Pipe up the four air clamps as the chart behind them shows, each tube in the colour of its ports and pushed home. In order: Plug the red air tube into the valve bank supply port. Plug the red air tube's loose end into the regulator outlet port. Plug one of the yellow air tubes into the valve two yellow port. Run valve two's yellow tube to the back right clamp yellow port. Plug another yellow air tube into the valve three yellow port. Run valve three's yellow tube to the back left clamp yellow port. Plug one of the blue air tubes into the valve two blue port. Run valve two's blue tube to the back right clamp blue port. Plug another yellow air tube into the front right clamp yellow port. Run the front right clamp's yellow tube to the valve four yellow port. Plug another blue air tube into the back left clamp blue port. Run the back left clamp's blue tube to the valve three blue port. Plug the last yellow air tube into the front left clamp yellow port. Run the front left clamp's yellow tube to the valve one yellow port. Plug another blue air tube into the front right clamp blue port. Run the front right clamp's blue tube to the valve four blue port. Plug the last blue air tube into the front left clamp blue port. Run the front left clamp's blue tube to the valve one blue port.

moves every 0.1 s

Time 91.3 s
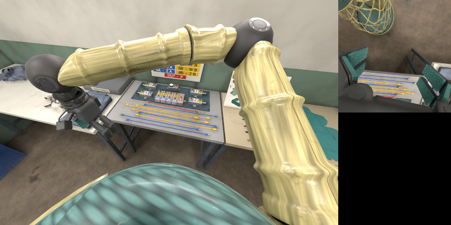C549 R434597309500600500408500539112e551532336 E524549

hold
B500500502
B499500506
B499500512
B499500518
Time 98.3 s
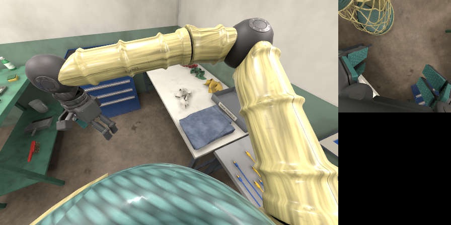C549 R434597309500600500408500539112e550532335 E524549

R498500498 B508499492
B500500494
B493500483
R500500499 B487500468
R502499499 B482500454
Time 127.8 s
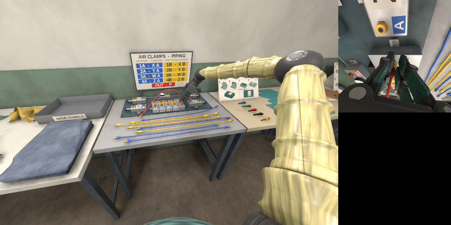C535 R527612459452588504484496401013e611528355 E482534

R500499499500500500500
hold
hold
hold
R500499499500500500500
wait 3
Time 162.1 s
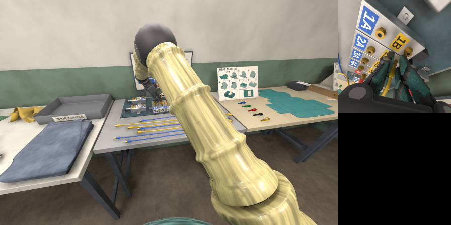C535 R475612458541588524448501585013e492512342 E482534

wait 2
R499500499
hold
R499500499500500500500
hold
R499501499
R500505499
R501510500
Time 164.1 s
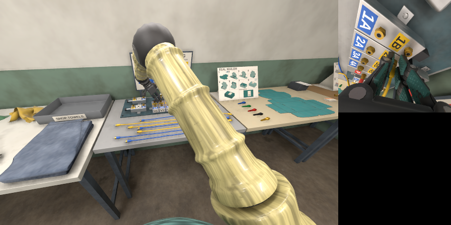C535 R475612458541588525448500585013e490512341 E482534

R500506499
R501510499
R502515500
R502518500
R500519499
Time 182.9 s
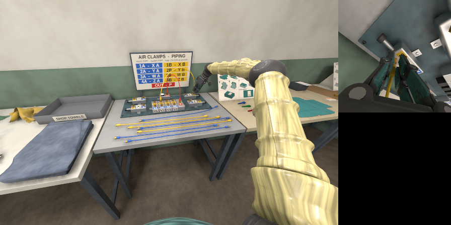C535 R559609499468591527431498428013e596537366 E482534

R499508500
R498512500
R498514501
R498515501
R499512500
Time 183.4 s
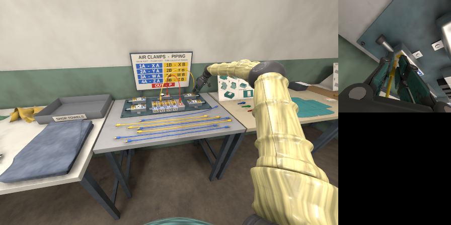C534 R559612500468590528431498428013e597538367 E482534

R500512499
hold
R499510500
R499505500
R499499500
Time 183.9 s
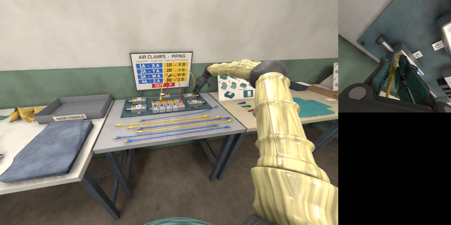C534 R559611500468590528431498428013e597538366 E482534

R500498499
hold
R499498499
hold
R499498499500500500514
hold
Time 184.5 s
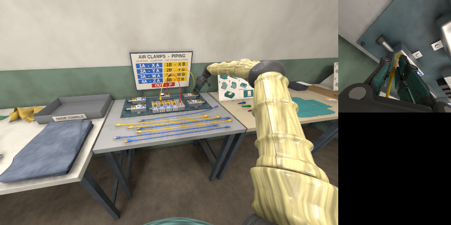C535 R559611499469591527431497428013e596537366 E482534

hold
hold
R500500500
hold
hold
hold
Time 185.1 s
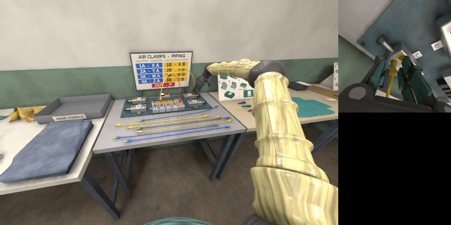C535 R559611499468591527431497428027e596537366 E482534

R507487493
R516474485
R525466477500499499500
R529468472499498497500e527478476
R532474468497496493500e525478475
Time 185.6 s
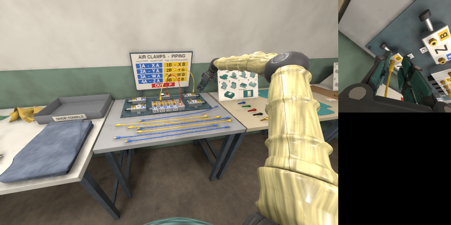C535 R569599491470592526432499427027e606528358 E482534

R533481463496495490500
R526487458496493488500
R519492452495492486500
R513495450495493485500
R509496448495493485500e507470470
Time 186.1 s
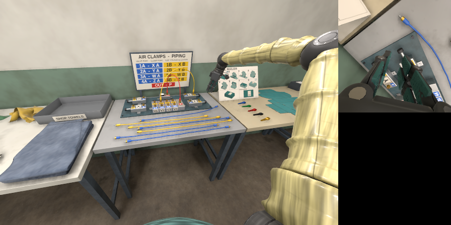C535 R583593467489598518442509419027e616513342 E482534

R505497449494492485500
R502500453494491484500
R496502464494491484500
R490503475494492483500
R486506482494492483500
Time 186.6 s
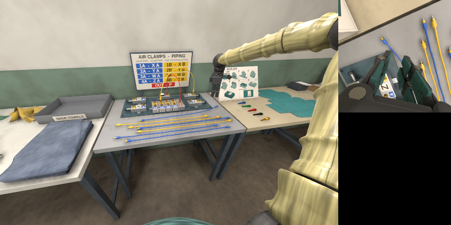C534 R583593446516598510459516410027e611498332 E482534

R484507485494491483500e465484507
R484506486495491484500
R483507486495491484500
R483507486495492483500
R483506486495492483500
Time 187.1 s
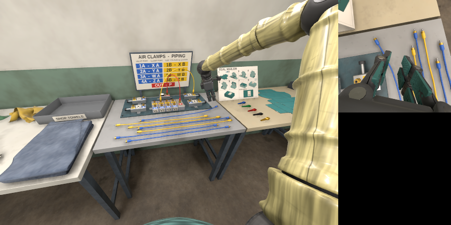C535 R575598438544589507479518404027e590490335 E482534

R483507486495491484500
R483508486495491484500e461494507
R483508486495492484500
R483508486495492484500
R483508486495492484500
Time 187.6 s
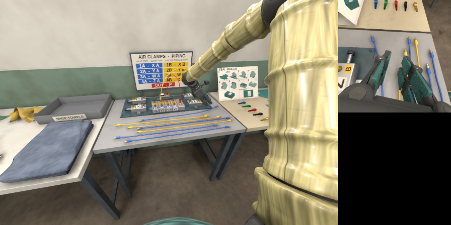C535 R566602430568573509500512401027e567487338 E482534

R483509485495491484500
R486514487495491484500
R490520489496492485500e461511512
R498527494497494488500e472517516
R506531498497496491500
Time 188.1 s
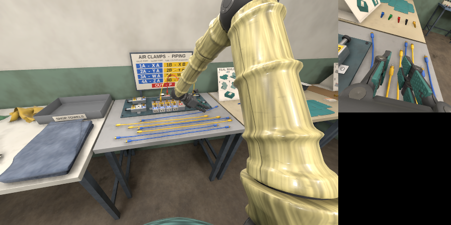C534 R561612424584551516518502402027e545491344 E482534

R506520500
R502506500500499499500
R499499499
R499499499
hold
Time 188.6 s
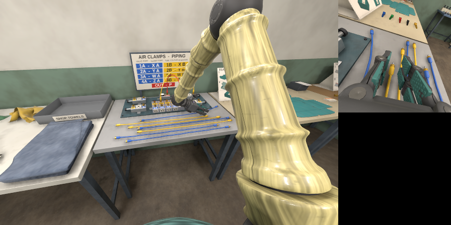C535 R562617424586548517520500402027e542494347 E482534

hold
R500499500
R501500500
R501500500
hold
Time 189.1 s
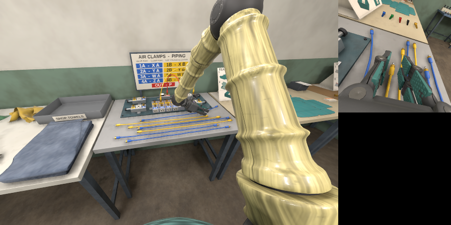C535 R562617424586548517520500402027e542494346 E482534

hold
hold
R505508500500501500494
R511516500
R510517500
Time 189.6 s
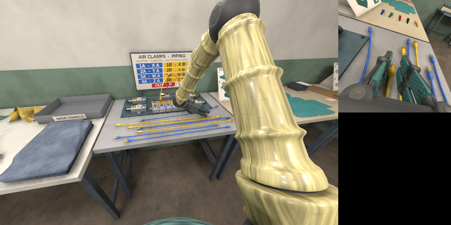C535 R565622424586548516519500402021e542496348 E482534

R506511500e504507507
R502504500
R500501500
hold
hold
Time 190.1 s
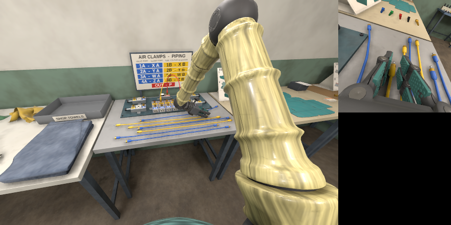C535 R566624424586548516519500402021e543498350 E482534

R500500500500500500479
hold
hold
hold
R499493499499500501500
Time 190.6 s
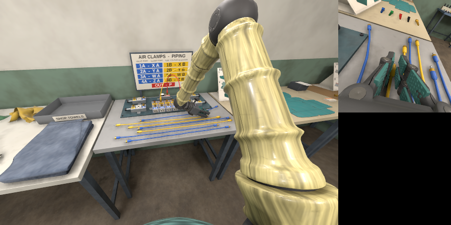C535 R566624424586549516519500402012e543498350 E482534

R498482500499500502500
R495470500499500505500
R489461500499501511500e530475476
R485457500498501515500e542474473
R483457501497500517500e545478473
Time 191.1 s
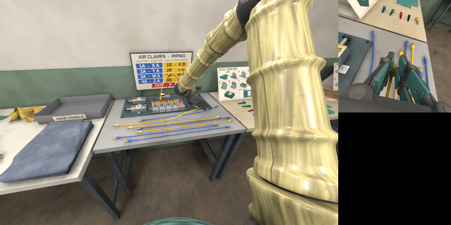C534 R561605424576564514518500402012e555487340 E482534

R480458503496500518500e542484476
R477457505496500518500e539489480
R475459508497500517500e533495487
R472463513497501518500
R470469519497502518500
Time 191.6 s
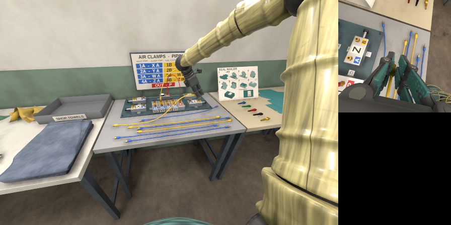C534 R547583429550586509518500402012e575482331 E482534

R471477523498503518500
R473486526498506517500
R474493527499509516500e504520522
R476499526499511514500e501520523
R477501525500512513500e499519521
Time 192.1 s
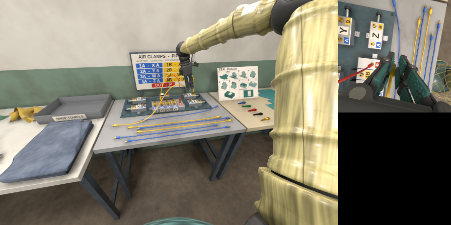C535 R533577442524597500503499400012e578491340 E482534

R478502522501512513500
R478503518501512514500
R479503516502512515500
R479505515503512515500
R479506513503512515500
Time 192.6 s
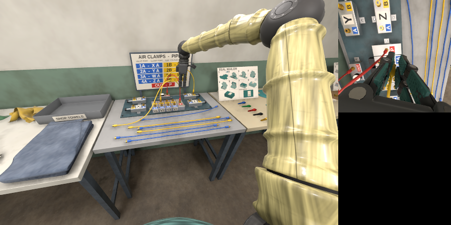C535 R521579452498600500481500402012e579498347 E482534

R477509511504512514500
R476513511505512514500
R476518511505511514500
R476522512505511515500
R475525512506510515500
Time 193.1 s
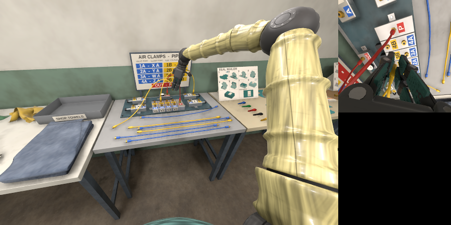C535 R508587458473596511461499408012e583503350 E482534

R474527512507509514500
R473527512508509514500
R479522509506506511500
R490512504503503506500
hold
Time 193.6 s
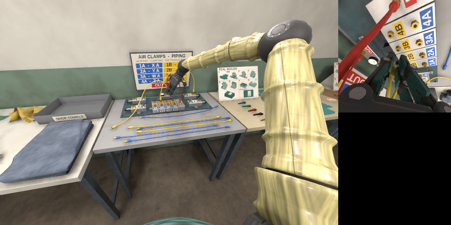C535 R498597462458588523451499413012e587509354 E482534

hold
hold
hold
hold
R498501499
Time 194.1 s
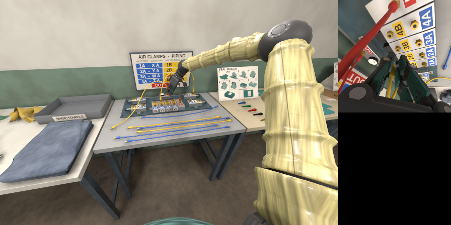C535 R498597462458588523451499413012e587510354 E482534

hold
hold
hold
hold
R499512499500500502500
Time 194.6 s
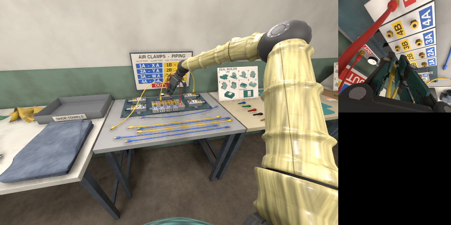C535 R498598462457588523451499413012e587510354 E482534

R499524498500500503500
R500527498
R500519498500499501500
R499512498
R499509499
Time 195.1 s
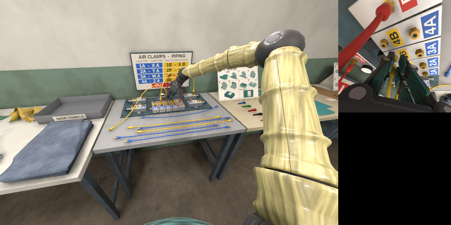C535 R498609462455586522452498412012e589515357 E482534

R500507500e503505502
R500504500
R500503500
hold
hold
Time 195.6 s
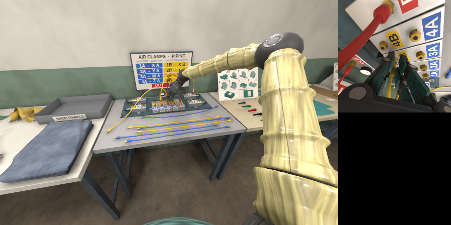C535 R498610462454586522452498412012e590516358 E482534

R500501500500501500500
hold
hold
hold
R499507501500495500500
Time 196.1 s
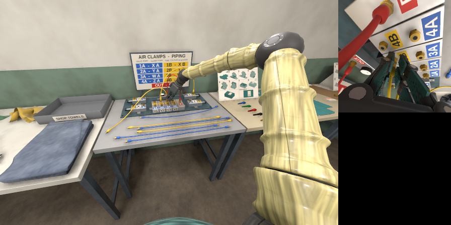C534 R498610462454586522452497412012e590516358 E482534

R499512502500491500500
R499514503500490500500
R499513502499492499500
R500512501
R501512500499498498500
